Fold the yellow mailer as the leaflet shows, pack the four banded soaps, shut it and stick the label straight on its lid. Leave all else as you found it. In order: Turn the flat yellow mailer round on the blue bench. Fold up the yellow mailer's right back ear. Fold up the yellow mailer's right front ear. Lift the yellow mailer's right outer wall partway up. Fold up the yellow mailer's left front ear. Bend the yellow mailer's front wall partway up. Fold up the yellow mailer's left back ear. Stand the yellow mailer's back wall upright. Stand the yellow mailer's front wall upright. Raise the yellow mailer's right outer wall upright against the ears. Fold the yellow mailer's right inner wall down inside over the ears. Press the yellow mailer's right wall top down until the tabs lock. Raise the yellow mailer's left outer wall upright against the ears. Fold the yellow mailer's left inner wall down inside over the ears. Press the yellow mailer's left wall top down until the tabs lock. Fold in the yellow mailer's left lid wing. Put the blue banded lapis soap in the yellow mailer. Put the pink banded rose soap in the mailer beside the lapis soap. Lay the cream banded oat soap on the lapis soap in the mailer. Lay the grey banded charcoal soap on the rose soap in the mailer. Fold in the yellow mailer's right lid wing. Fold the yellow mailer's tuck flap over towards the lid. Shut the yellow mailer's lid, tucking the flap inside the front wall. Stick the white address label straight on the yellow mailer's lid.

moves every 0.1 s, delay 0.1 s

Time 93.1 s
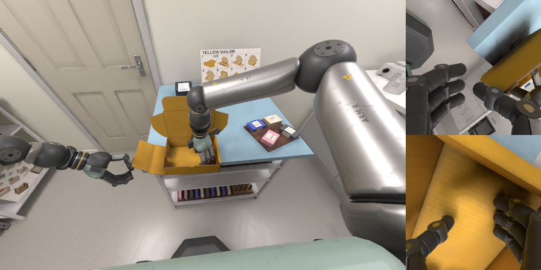C547 R502635341500600500558500419052t500464645i523534646m500535646r477534646e567531324 L433625318570569515545440566018t500514640i523478645m500478645r477478645e359557236 E494547

L507490512514510503500t500526505
L507490511514510504500t500518501
Rr500501501 L508491511514510504500t500511500
R502511498t500498501i500500501 L509491511514510504500t500505500
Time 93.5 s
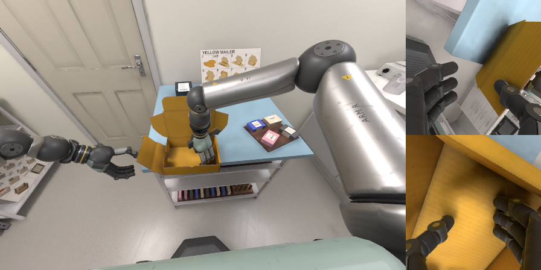C547 R502634341500600500558500419052t500464645i523534646m500535646r477534646e567531323 L436621323569569520557430543053t500541647i523471647m500471647r477470647e359557239 E494547

L510491510514510504500t500500499
Rm500500501 L510492510514509504500t500497500
L511492511514509503500t500495499
L512492510514510503500t500494499
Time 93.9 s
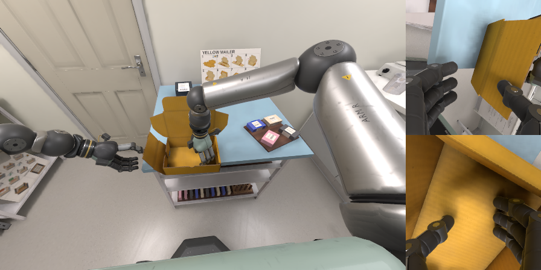C547 R502634341500600500558500419052t500464645i523534647m500534646r477534646e567531324 L440617328569568524566427519053t500541646i523471647m500470647r477470647e359556242 E494547

Rr500501502 L516492511514510504500t500494499
L522493511514510504500t500495499
Rm500500501 L527494511514510503500t500495500
L527495510512510503500t500496500
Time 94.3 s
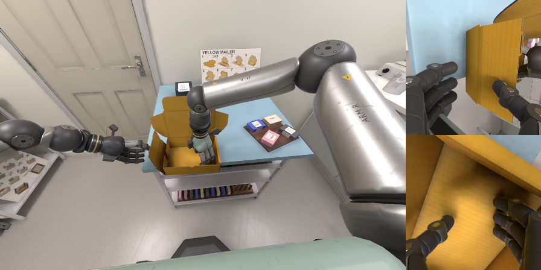C547 R502634341500600500558500419052t500464645i523534647m500534647r477534647e567531324 L448614333569566528571430492046t500534645i523471647m500470647r477470647e361557248 E494547

Rt500497501 L518497506508506502500t500497500
hold
Rr500502501
hold
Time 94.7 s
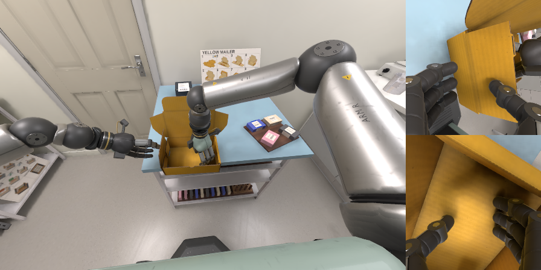C547 R502634341500600500558500419052t500464645i523534647m500534647r477534647e567531323 L454613335570565529571432480042t500530645i523471647m500470647r477470647e361557251 E494547

hold
Lt500501500
Ri500501500 L501500501
L502501501
Rm500501500r500502500 Lt500502500
hold
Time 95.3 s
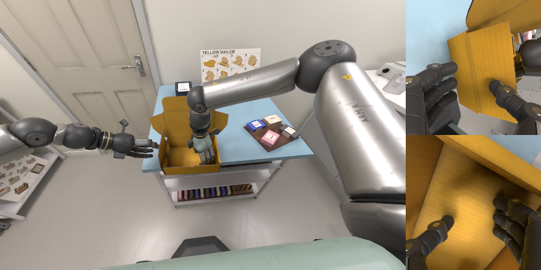C547 R502634341500600500558500419052t500464645i523534647m500534647r477534647e567531323 L454613335570565529571432480042t500530645i523471647m500470647r477470647e361557251 E494547

Rr500502500
hold
Rr500502501 L506502498t500499500i500501500m500501500r500501500
Rt500496500 L514507494t500494499i500503499m500504499r500504499e501499505
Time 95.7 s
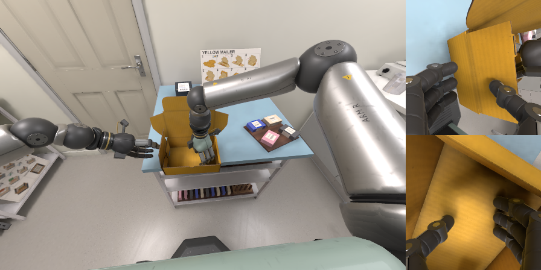C547 R502634341500600500558501419052t500465645i523535646m500535646r477534646e567531323 L454613335570565529571432480043t500531645i523471647m500470647r477470647e361557251 E494547

L521510492499500502500t500487497i500507498m500507498r500507498
L524509495498499505500t500479493i500512497m500512497r500512497
L522508497497497510500i500511498m500511498r500511498
L517507500497496515500t500489497i500508499m500508499r500508499
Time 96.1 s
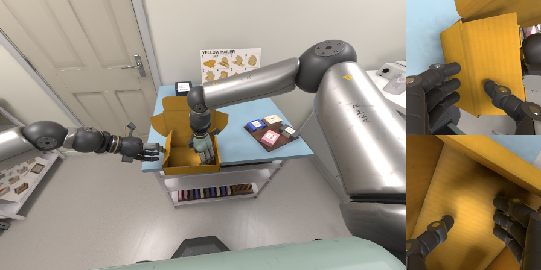C547 R502634341500600500558500419052t500464645i523534646m500535646r477534646e567531324 L462617333567569529574436482020t500517641i523479645m500479645r477479645e364556259 E494547

Rt500496501m500500501 L512507502497495517500t500514506i500494502m500494502r500494502
L508506502497494517500t500520508
L508506502498494518500t500521508i500494502m500492503r500492503
Ri500501501 L506506501499494518500t500516505m500497501r500497501
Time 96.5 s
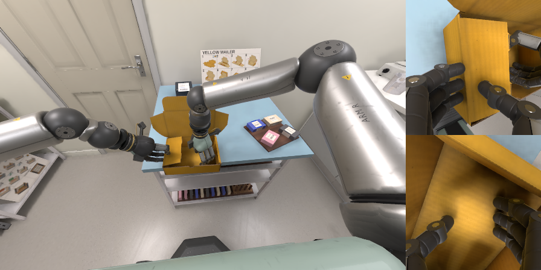C547 R502634341500600500558500419052t500464644i523534646m500534646r477534646e567531324 L466619333545584530589455491029t500523644i523477646m500477646r477477646e372551275 E494547

L505506501500494518500t500510502m500500501r500500501e529481539
L504506500501494518500t500505501m500501500r500501500
L504507499502494518500t500494498m500502499r500502499e540480539
L505510498503493518500t500485496i500504500m500504499r500505499e547476539
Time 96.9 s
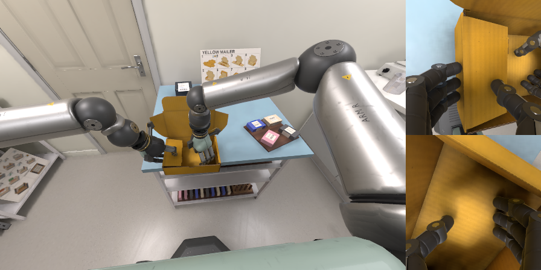C547 R502634341500600500558500419052t500464645i523534646m500534646r477534646e566531323 L466622333519592534598480499041t500534647i523476646m500475647r477475647e386543291 E494547

Rm500501501r500503501 L504513498505493517500t500478493i500507498m500507498r500508498e554474536
L503516497506493517500t500486496i500506499m500506499r500506499e558474533
L503516496505494514500t500489497i500507498m500507498r500507498e558479527
Rt500496502r500503502 L502515496505495511500t500492498i500507498m500507498r500507498e553484520
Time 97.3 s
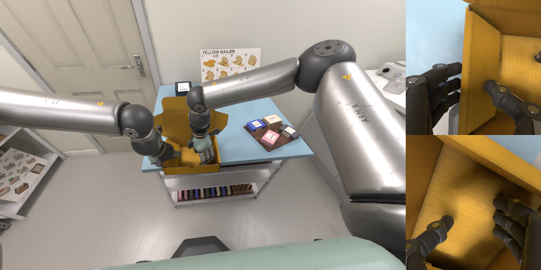C547 R502634340500600500558500419052t500464645i523534646m500534646r477534646e566531323 L467626333493590542600504509025t500521643i523478646m500478646r477478646e409532304 E494547

L501512496504497507500t500494499i500508498m500508498r500508498e538488512
L500508496502499503500t500495499i500508498m500508498r500508498e520493505
Rm500501501r500504501 L499505496501499501500t500495499i500508498m500508498r500508498e510495502
L498506496501499500500t500494499i500509498m500508498r500508498e506494500
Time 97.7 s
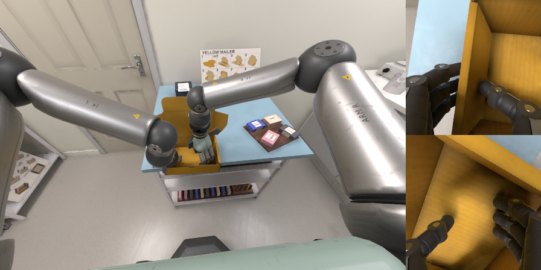C547 R501634341499600500558500419052t500464645i523534647m500534647r477534647e566531323 L466629332483586547598512513018t500517642i523481645m500481645r477481645e419527307 E494547

Rt500495501 L498506496501501498500t500492498i500509498m500508498r500509498e498497498
L497505496500503495500m500508498
L496504496499503493500
Rt500495500 L496503496499504493500t500489497i500509497m500508498r500508498
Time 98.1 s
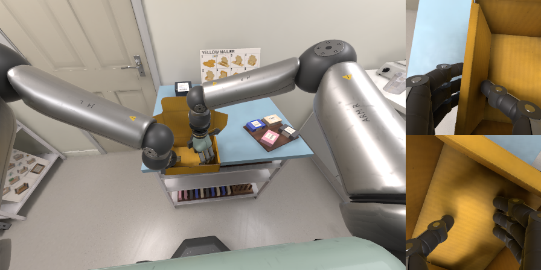C547 R501634340499600500558500419052t500464645i523534647m500534647r477534647e566531323 L465629332488586550599507511018t500518643i523483645m500483645r477483645e413526304 E494547

L497503496499504493500t500487496m500508498
L497502496500504493500t500484495i500510497m500509498r500508498
L497502496500503494500t500483494r500508498
Lt500482493i500510497m500509498r500509498
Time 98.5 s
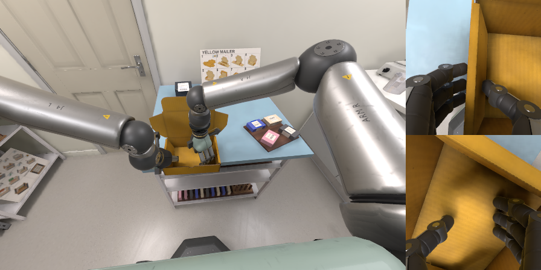C547 R502634340500600500558500419052t500464645i523534647m500534647r477534647e566531323 L464629331500586550600497505016t500519645i523486645m500486645r477486644e400529298 E494547

R502511498 Lt500479491i500510496m500509497
Ri500502501
Lt500477490i500511496m500510497r500509497
hold
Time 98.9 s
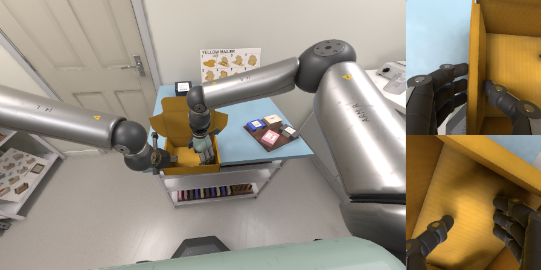C547 R501634340500600500558500419052t500464645i523534647m500534647r477534647e566531323 L464629331502586550600495504015t500520645i523486645m500487645r477487645e400529298 E494547

Lt500476489i500512495m500510496r500510496
L502502497499500501500t500487496i500506498m500505498r500505499
Rt500495501 L504502497499498503500t500501500i500499500m500500499r500500501
Rr500505501 L507503497499497505500m500499500r500499500
L510503498499498505500t500501500
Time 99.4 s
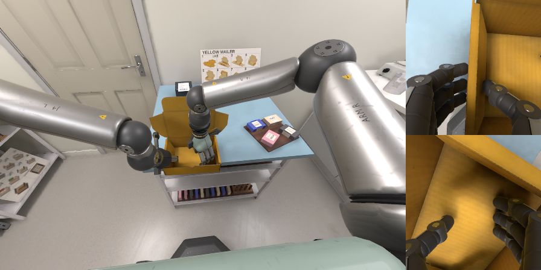C547 R502634340500600500558500419052t500464645i523534647m500534647r477534647e567531323 L465629331498586550600499506018t500520645i523485646m500485645r477485646e403528299 E494547

Ri500502500m500502500 L510505499498497507500t500501500i500500499m500501500r500500499e538492515
L508508500498494510500t500502500i500501499m500501499e554487516
Rt500494501 L506508500499494509500t500496500i500499501m500499501r500499501e549490512
Rr500504501 L503505500t500494498i500502500m500502500r500502500e523495504
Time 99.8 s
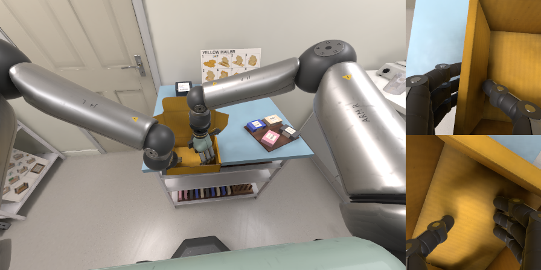C547 R502634340500600500558500419052t500464645i523535646m500535646r477535646e566531323 L466630331482586548598513513023t500521645i523480646m500480646r477480646e424522306 E494547

Rm500501501 L500502500t500482493i500509498m500509498r500509498e503501501
L498502499t500474487i500517494m500517494r500517494e495503500
L498502499t500472485i500518493m500518493r500518493
L498501499500501499500i500517494m500517494
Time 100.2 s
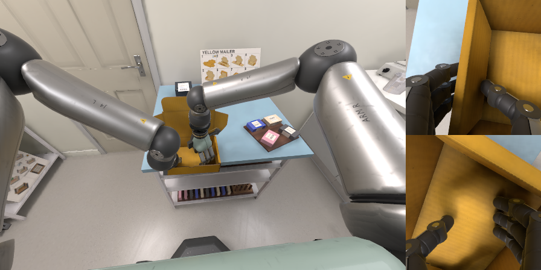C547 R502634340500600500558500419052t500464645i523534646m500534646r477534646e567531323 L465630331482586548598513514016t500517644i523482646m500483646r477483646e425522306 E494547

L498500499500502496500
L499497498500504492500t500477488i500514495m500514495r500514495
L500495497501506489500t500483491i500513495m500514495r500513495
L499494498501506488500r500513496
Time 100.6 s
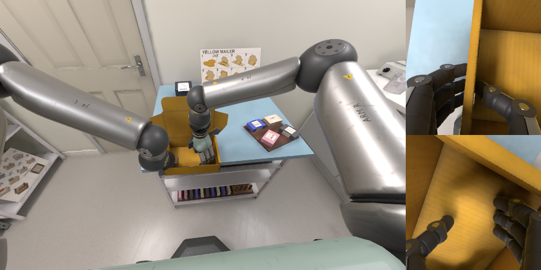C547 R502634340500600500559500419053t500464645i523535646m500535646r477535646e567531323 L464630331493587549600504508004t500509641i523488644m500488644r477488644e412523302 E494547

Ri500501501 L499493498501506488500t500481490i500513496
L499492499501507488500t500479489
L499492499501505491500
Lt500477486i500512495m500513495r500512495
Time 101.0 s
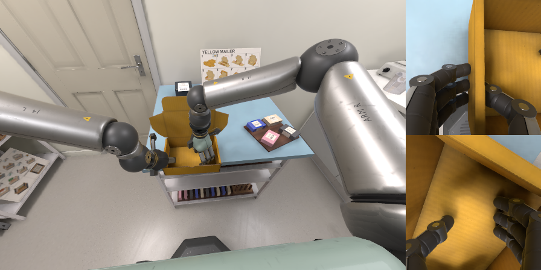C547 R502634340499600500559501419053t500464645i523535647m500535647r477535646e567531323 L464629330511586549599488500004t500512643i523490645m500490644r477490645e393529292 E494547

Rm500500501 L502495500501501498500t500475486
Rr500503501
hold
hold
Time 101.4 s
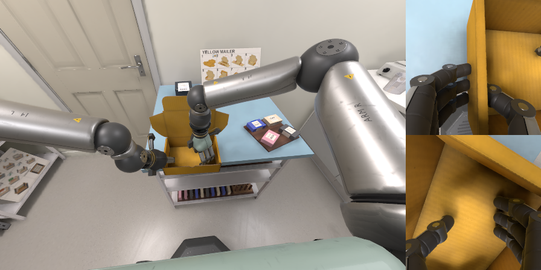C547 R502634340499600500559501419053t500464645i523535647m500535647r477535646e567531323 L464629330512586550599487499004t500511644i523490645m500489645r477489645e391529291 E494547

R502496498t500498501i500498500m500498500r500500501e498495499 L501498500t500477487i500511496m500512496r500512496
R502478498t500504500i500495500m500495500r500496500e500484495 L501499499t500479488i500510496m500511496r500510496
R501464499t500505500m500494500e503479493 L500501498t500481490i500509497m500509497r500509497
R501458498t500505500i500494500m500494500r500494500e504476491 Lt500483491i500508497
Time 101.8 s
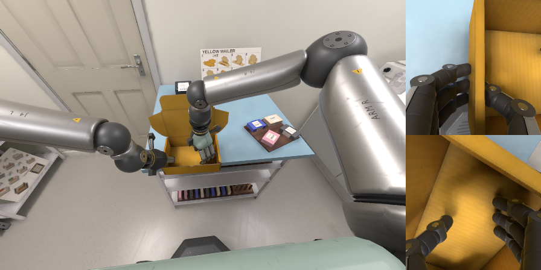C547 R502626339500600500558500419048t500465645i523532647m500532647r477533647e568525320 L464629330512586550599486499004t500511644i523489645m500489645r477489645e391529290 E494547

R499459498501500501500t500505500i500494500m500494500r500495500 Lt500484492m500508497r500508497
R497463499502499504500t500506500i500494500m500494500r500495500
R495476500503498507500i500494500m500494500r500494500 Lt500485492i500507497
R492487501504498510500t500506500i500494500m500494500r500495500 Lr500507497
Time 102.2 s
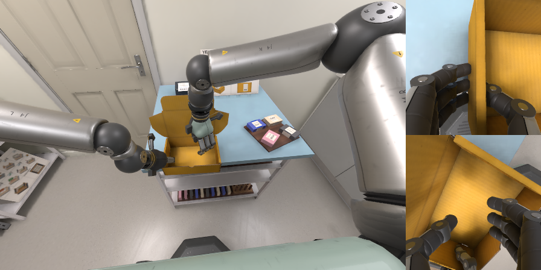C547 R500610340494600503559506420036t500470645i523525647m500525647r477528647e573517317 L464629330512586550599486499004t500511644i523489645m500489645r477489645e391530291 E494547

R490494502506497513500t500506500i500494500m500494500r500495500
R488495502507497515500t500506500i500494500m500494500r500495500 Lt500485493i500507498m500507498r500507498
R487495501507496515500t500506500i500494500m500494500r500495500
R487495501507496516500t500506500i500494500m500494500r500495500
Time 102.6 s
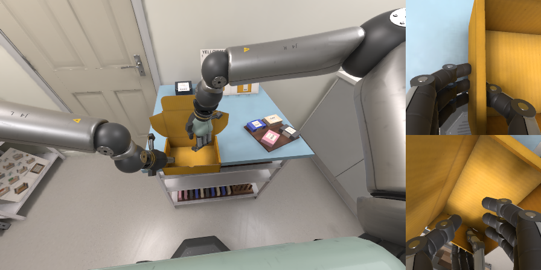C547 R494608341473596512560526424024t500477645i523519647m500518647r477522647e584521316 L464629330512586550599487499005t500512644i523489645m500489645r477489645e391530290 E494547

R487496501507496516500t500506500i500494500m500494500r500495500 Lm500507497
R487496502507497516500t500506500i500494500m500494500r500495500
R486496502507497515500t500506500i500494500m500494500r500495500
R486497501506497514500t500506500i500494500m500494500r500495500
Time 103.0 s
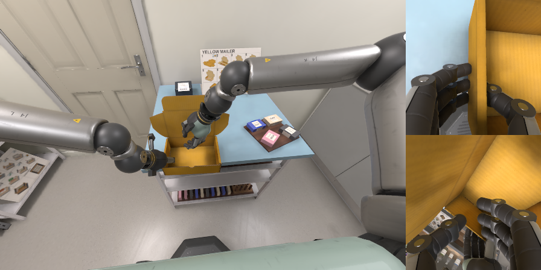C547 R489606342454587519556545430012t500482645i523513647m500512647r477517647e592526315 L464629330512586550599487499005t500512644i523490645m500489645r477489645e391530290 E494547

R485498501506497512500t500506500i500494500m500494500r500494500e512515500
R482499502505497511500t500506500i500494500m500494500r500494500e505514502
R470504502504498509500t500506500r500494500e490516509
R459508503503499507500t500506500r500494500e473516515
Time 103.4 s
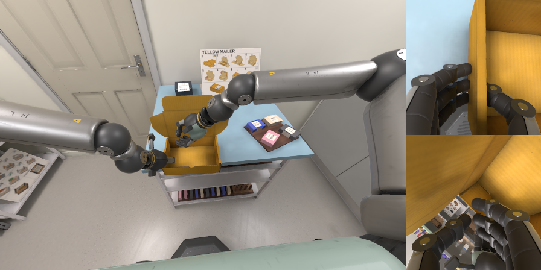C547 R478606344437574523549561437000t500489645i523506647m500505647r477510647e595534317 L464629330512586550599487499005t500512644i523490645m500489645r477489645e390530291 E494547

R454510504502499504500i500498499r500494499e462512516
R455511503t500507497i500496498m500495498
R472508501t500504498i500498499m500496498r500499499
Rm500497498
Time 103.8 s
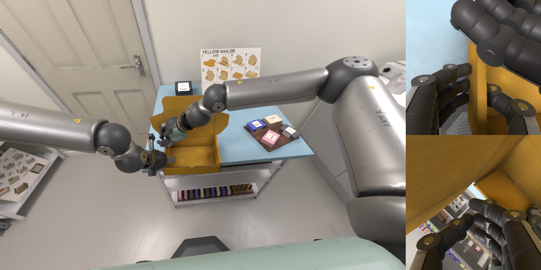C547 R461610346435572524547563439000t500492645i523502646m500506648r477505646e581538322 L464630330512586550599486499005t500512644i523490645m500489645r477489645e391530290 E494547

Rt500503498m500496498
hold
R501499499
hold
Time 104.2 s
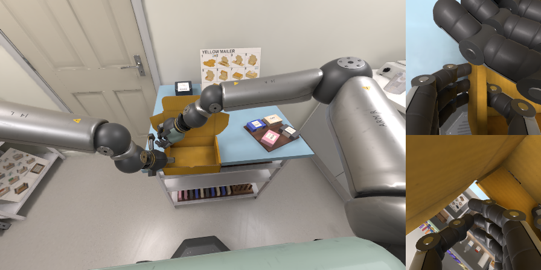C547 R461610346435572524547563439000t500492645i523503646m500506647r477505646e580538322 L464629330512586550599487499005t500512644i523490645m500489645r477489645e391530290 E494547

L500499498
R500499499 L500498498
R500499499
Rm500496499
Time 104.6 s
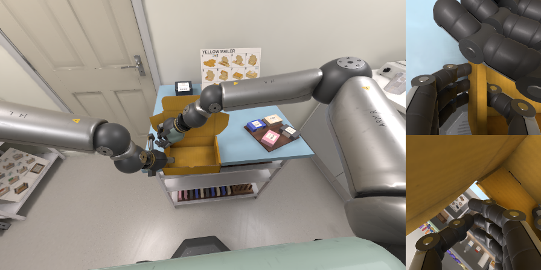C547 R461610346435572524547563439000t500492645i523503646m500506647r477505646e580538322 L464629330512586550599487499005t500512644i523490645m500489645r477489645e390529290 E494547

hold
hold
R495506497 Lt500478487i500511495m500511495r500511495
R490513496m500497498 Lt500475485i500512494m500512495r500512495
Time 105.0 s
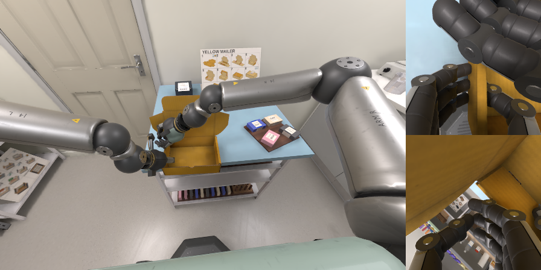C547 R460610346435572524547563439000t500492645i523503646m500506648r477505646e580538322 L464629330512586550599487499005t500512644i523490645m500489645r477489645e391529290 E494547

R492514497 Lt500474485i500513494m500514495r500514495
R498512499 Lt500474485i500513494r500513495
R503512498 L501500499m500514494
R505514499 L501502498i500514494
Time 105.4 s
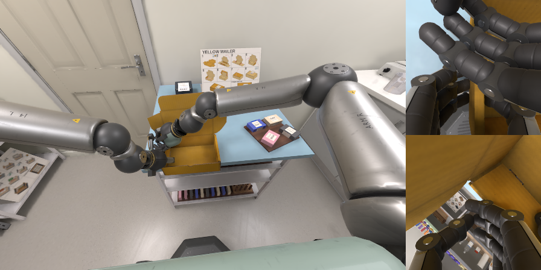C547 R458616345435572524547564439000t500492645i523495643m500507647r477505646e577542324 L464630330512586550599486499004t500511644i523489645m500490645r477490645e391530291 E494547

R504516500 L501503499
R504519501500500499500 L501503499
R504520503t500503499 L501504499
R504520504t500503498 L501505500
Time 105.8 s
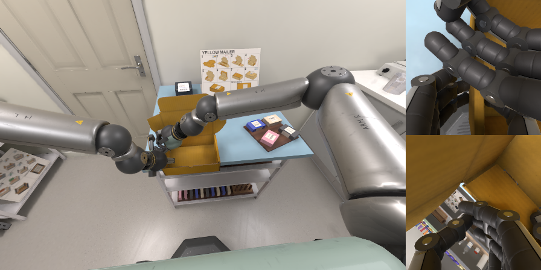C547 R458618345435572525547564439000t500490645i523490640m500503646r477505646e577544325 L463631331512585551599487499003t500511644i523490645m500490645r477490645e390532292 E494547

R504520504m500501500
Rt500504498m500502500
Rt500504498m500503500
Rm500504500
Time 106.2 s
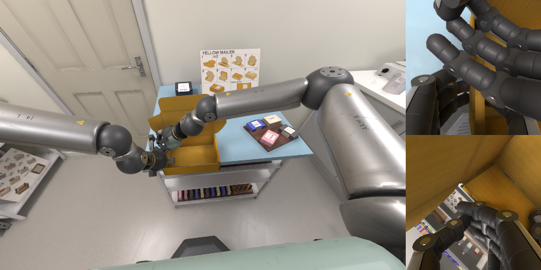C547 R458618345435572525547563439000t500488645i523489640m500501645r477505646e577544326 L463631332512585551599487499003t500511644i523490645m500490645r477491645e390532293 E494547

Rt500504498m500505501
hold
R503517504t500504498 Lt500475486i500513495m500512495r500511496
R502506504500499500500t500503498m500506501 L501503499t500478488i500511495m500511496r500509497
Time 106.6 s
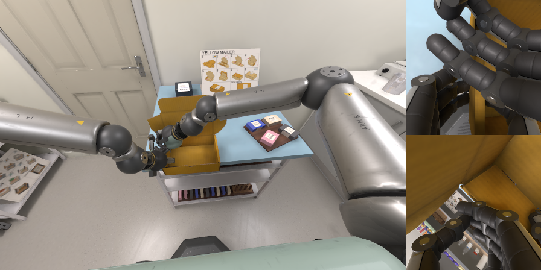C547 R458618345435572525547563439000t500488645i523489640m500501645r477505646e577544326 L463631332512585551599487499003t500511644i523490645m500490645r477490645e390532293 E494547

R502494504500498500500e505493498 L500502500t500480489i500510496m500510496r500508497
R506484506500497501500t500495500i500519507m500512502r500507501e511488496 L500501504t500481491i500509497m500509497
R513476508500497502500t500480502i500529505m500518502r500519502 L499500509t500481491i500507498m500508498r500507498
R526475514t500472501i500529502m500525501r500524501 L499500516500499500500t500482491m500507497r500506498e501500502
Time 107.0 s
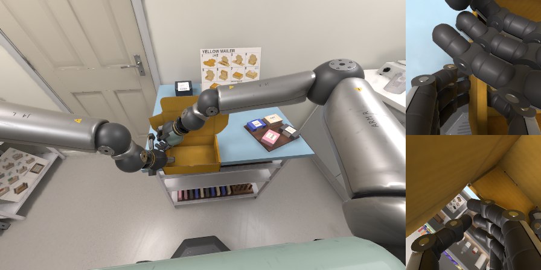C547 R462611346435573522549563440010t500485644i523508647m500513647r477511647e581538322 L464630332512586550599486499004t500512644i523491645m500491645r477490645e390531290 E494547

R536480519500498501500i500521500m500522500r500519500 L499501523t500482491m500507497e503500503
R539484521i500517499m500517499r500515499 L499501527e502503503
R537487519500499499500t500494499m500509499 L499501525500499500500t500486494i500505498m500505498r500505498
R526493511498501495500t500498500 L499501518500498502500t500495498i500502499m500502499r500502499
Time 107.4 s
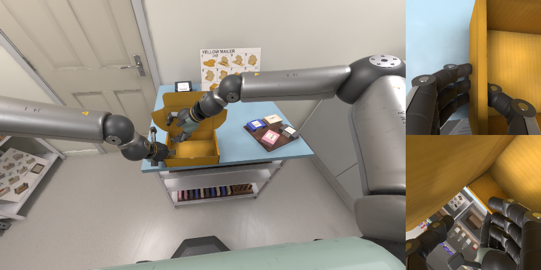C547 R477605355434572521550563441054t500463645i523532647m500535647r477532647e594536318 L463631343511586550599487500004t500513644i523491645m500490645r477490645e391531292 E494547

R517500504496502490500m500501500 L499500509500497504500t500501500i500499500m500500501r500499500
R514504500495503486500 L499499502500495505500m500499500
R515505499494504484500t500501500m500499500 L500499499499495506500t500501500i500499500m500499500r500499500
R516505499493504483500 L501497498499496507500i500498500m500499500r500499500
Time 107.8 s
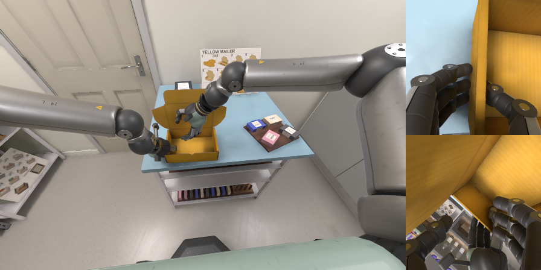C547 R485606356450585518558548434056t500462645i523535647m500536647r477534647e590529317 L463630345502587550600494506008t500515645i523489645m500489645r477489645e399529297 E494547

R517505499493504484500m500498500 L501492498498496506500t500502500i500497500m500497500r500497500
R517504499494504484500t500501500 L500479499492497503500t500507500i500492501m500493501r500493501
R516505499494504483500t500501500 L499468500485499500500t500513499i500489501m500489501r500489501
R515505499493504483500 L498464501483499497500t500513500i500486501m500486501r500487501
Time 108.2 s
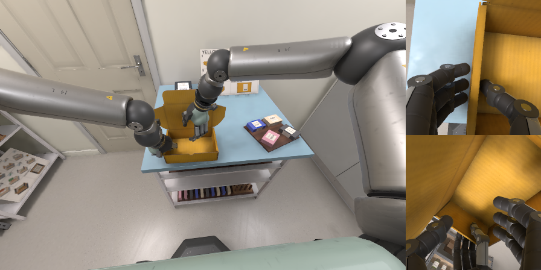C547 R492609356473596511563526427053t500463645i523535647m500534647r477534647e578523318 L462622345496592539599500511019t500520645i523483646m500483646r477483646e403522296 E494547

R515506499493504484500 L496467501483497495500t500513500i500486501m500486501r500486501
R514507500494503486500 L493478501487495493500t500511500i500488500m500488500r500488500
R513510500495502488500 L491488501490493492500i500492500
R510521499497502490500 L489494501492491491500
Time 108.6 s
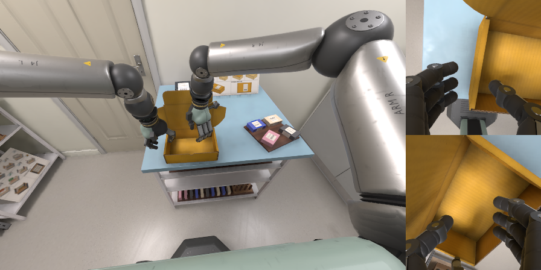C547 R499612356494600502563505422053t500463645i523535647m500534647r477534647e566520319 L460612345503598519598493518046t500533645i523469646m500469647r477468647e399519292 E494547

R507532498498502493500 L488496501492489490500t500502500
R503539499e488520507 L487497501492488489500
R502540500 L487497502493488489500
R501531498 L487497501493489489500
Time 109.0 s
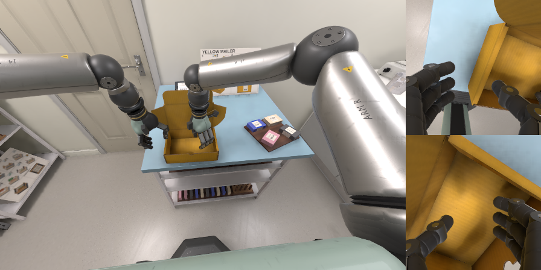C547 R501626356500600500561500421053t500463645i523535647m500534647r477534647e562525321 L455611345515598510592482534049t500534645i523467646m500467646r477467646e392522288 E494547

R501521498 L488497501493490490500e486508491
R501511498 L493498500496493494500
hold
L501499499500500500500
